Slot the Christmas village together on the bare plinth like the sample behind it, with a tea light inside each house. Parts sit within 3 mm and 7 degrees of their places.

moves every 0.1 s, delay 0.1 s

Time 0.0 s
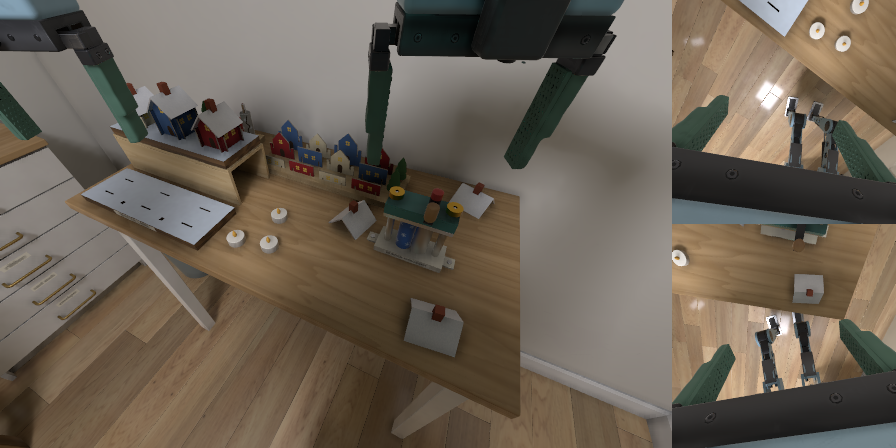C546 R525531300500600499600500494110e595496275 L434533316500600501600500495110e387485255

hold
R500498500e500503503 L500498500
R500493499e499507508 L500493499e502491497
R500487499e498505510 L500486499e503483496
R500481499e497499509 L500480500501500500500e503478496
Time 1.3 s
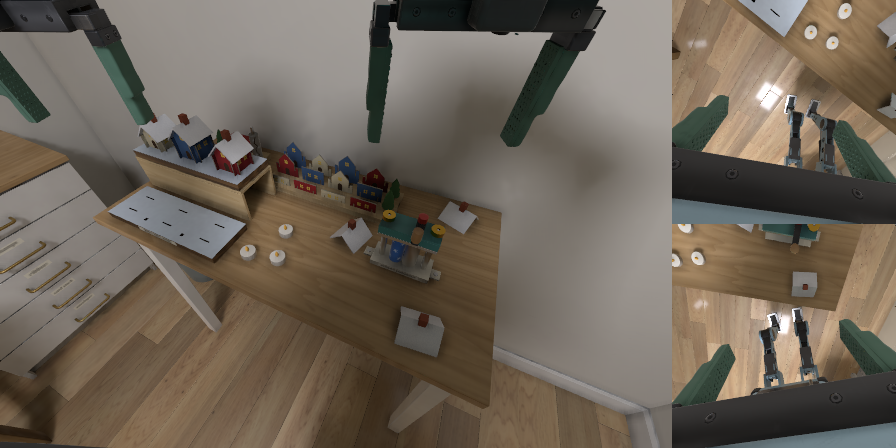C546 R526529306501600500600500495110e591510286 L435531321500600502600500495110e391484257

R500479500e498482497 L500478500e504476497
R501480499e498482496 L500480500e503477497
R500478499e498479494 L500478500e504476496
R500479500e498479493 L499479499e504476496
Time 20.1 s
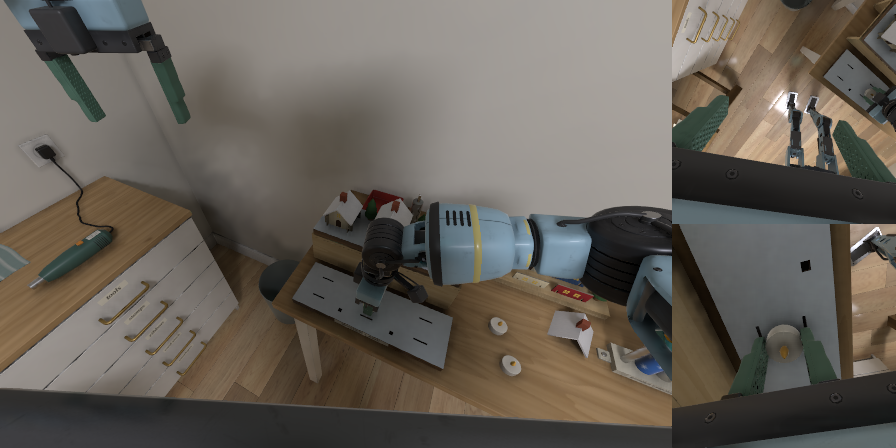C546 R523644322500600500456500410035e590563298 L435539338500600501600500495110e397486271

R500506500
hold
hold
R500501500500500500515
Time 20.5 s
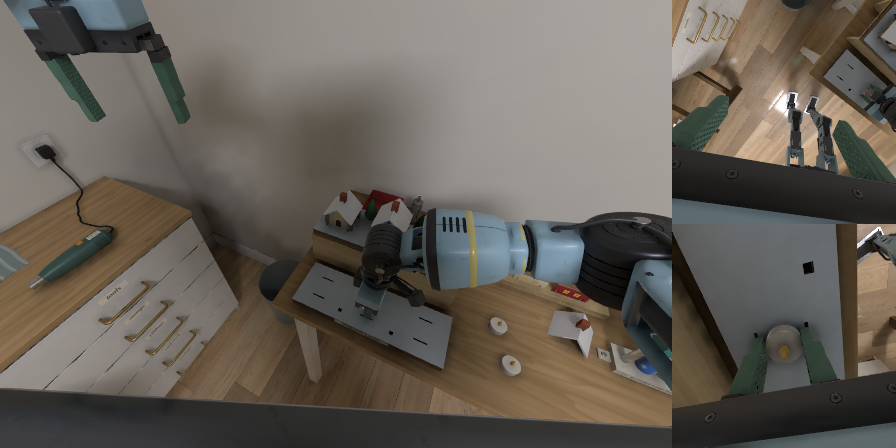C546 R523646322500600500456500410035e590564298 L435539338500600501600500495110e396486271

hold
hold
hold
R500498500
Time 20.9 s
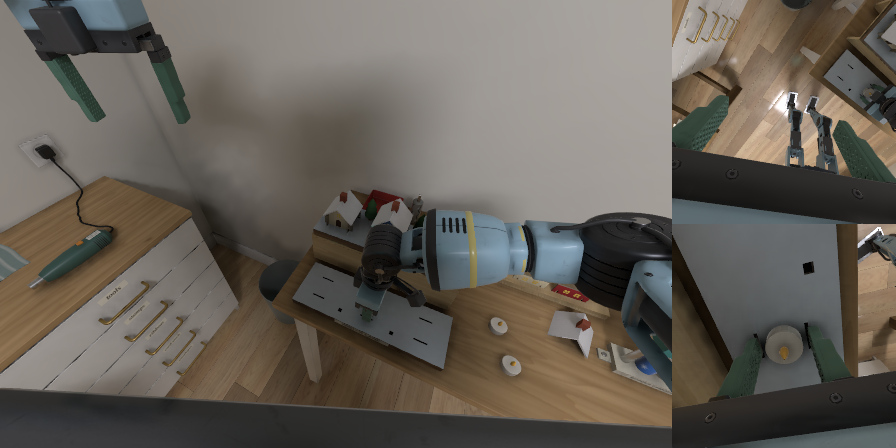C546 R523647322500600500456500410050e590565298 L435539338500600501600500495110e397486271

R500491500
R502483499
R513478495
R527478488500500500506
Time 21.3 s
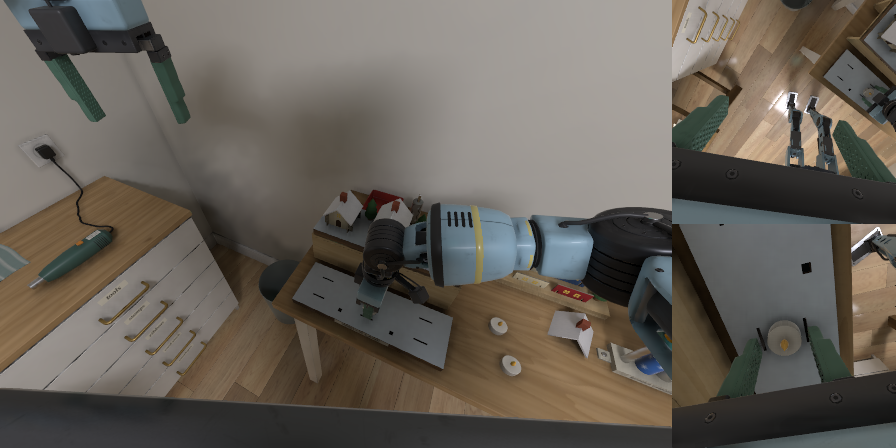C546 R524642322500600500456500410050e591563298 L435539338500600501600500495110e397486271

R538483484
R544489481
R547493480e543488475
R546495480e541488472
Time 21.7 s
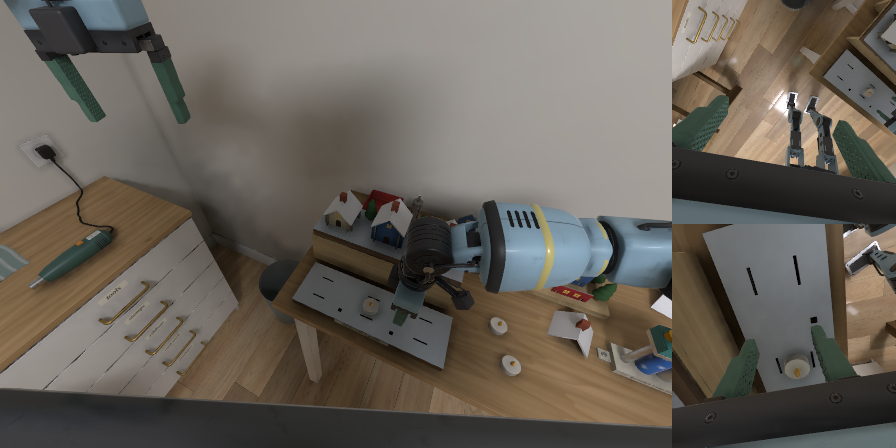C546 R540635315500600500456500410056e607557291 L435539338500600501600500495110e396486271

R546496480
R546497480
R547497480
R547498480
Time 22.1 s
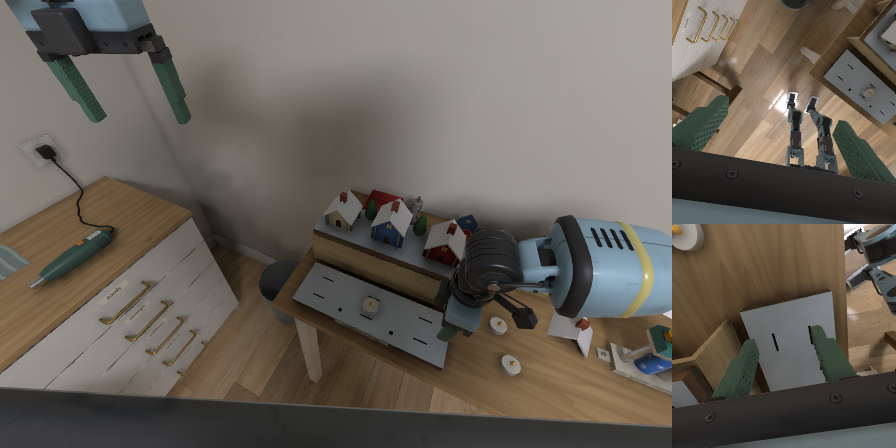C546 R561633306500600500456500410056e625553278 L435539338500600501600500495110e397486271

R548500480
R547501480
R545503480500500500500
R541504482
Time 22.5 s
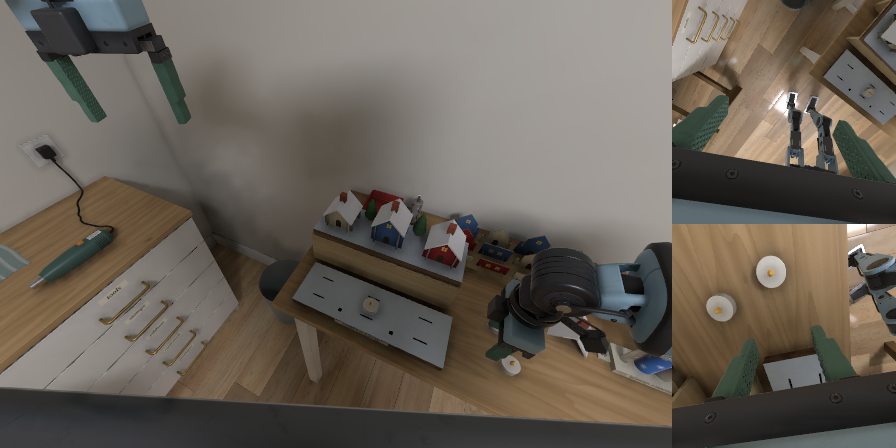C546 R581633297499600500456500410056e638551258 L435539338500600501600500495110e397486271

R530507487
R518509493
R508507497
R503503499
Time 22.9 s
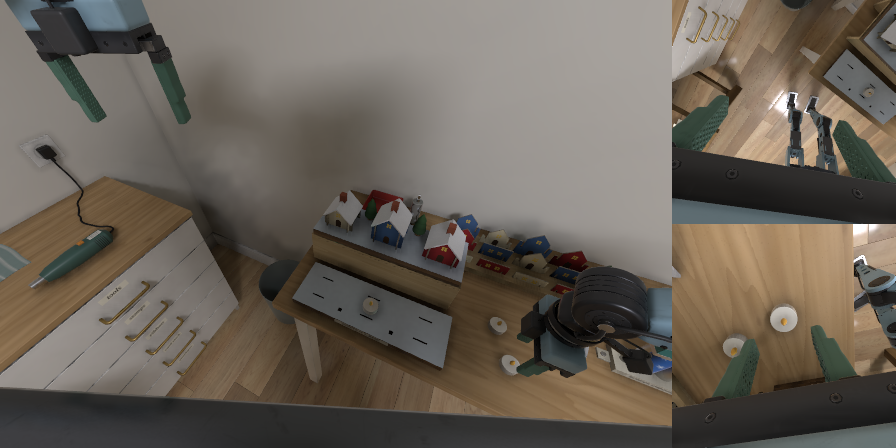C546 R592636292499600500456500410056e644551244 L435539338500600501600500495110e397486271

hold
hold
R499509500e498499507
R499518500500500499500
R499523500
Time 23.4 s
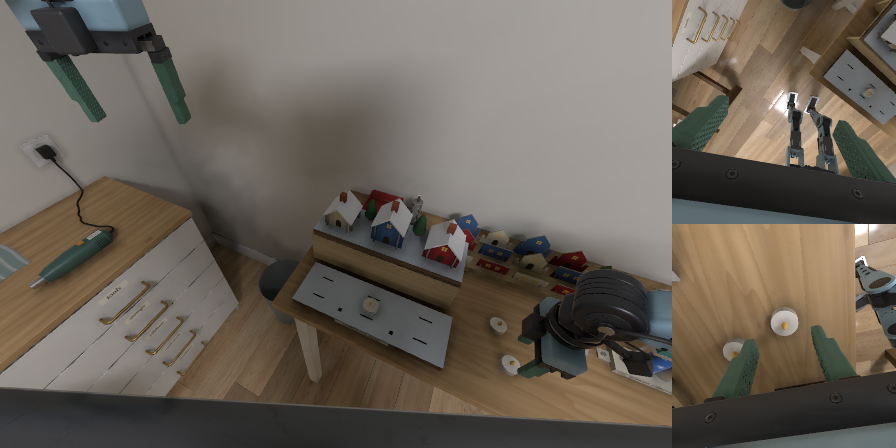C546 R592638292499600500456500410056e644550245 L435539338500600501600500495110e397486271

R500525500
R500524500
R500520500
R499512500
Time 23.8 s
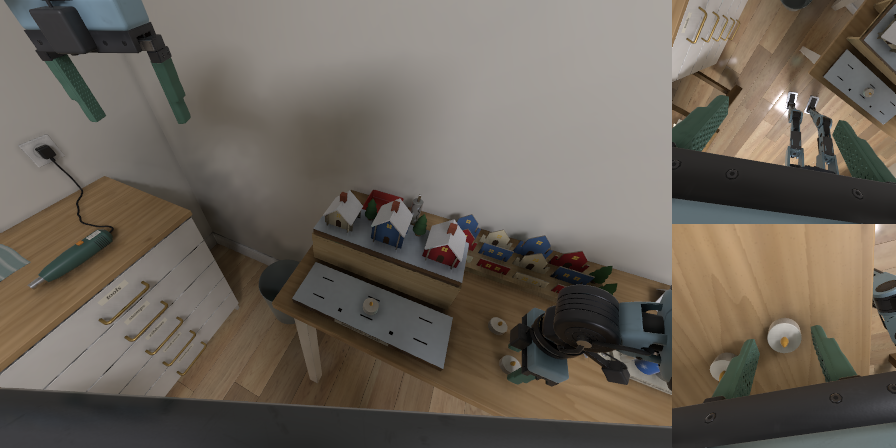C546 R592648292500600500456500410056e642554249 L435539338500600501600500495110e397486271

hold
hold
R500499500500500500476
hold
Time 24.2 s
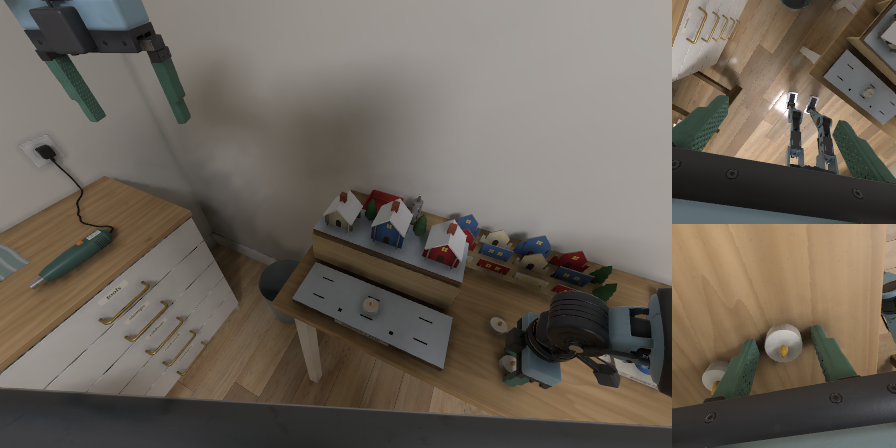C546 R592651292500600500456500410056e641555250 L435539338500600501600500495110e397486271

hold
hold
hold
hold
R498492501
